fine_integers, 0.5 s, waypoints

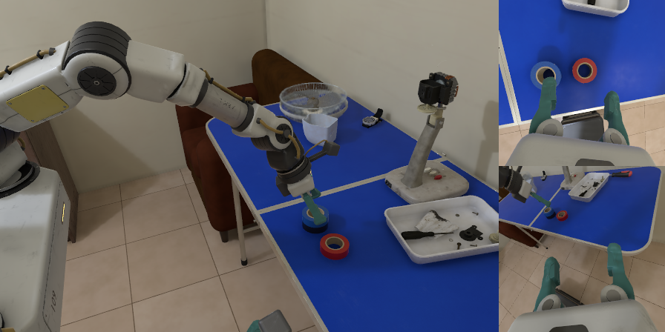R 421 -272 191, 73 47 -49, 54 -84 -1, 72. L 628 37 117, 40 -19 -90, -36 -93 3, 72. Camera 327 -517 628, 24 81 -54, 94 -33 -8
42149,-27225,19137,-23927,-6898,-13867,7200,62848,3660,11684,29056,-5287,6720,7200

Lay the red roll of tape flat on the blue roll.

42164,-27198,19126,-23910,-6915,-13884,7200,65518,1184,6371,29529,-5612,6146,7200
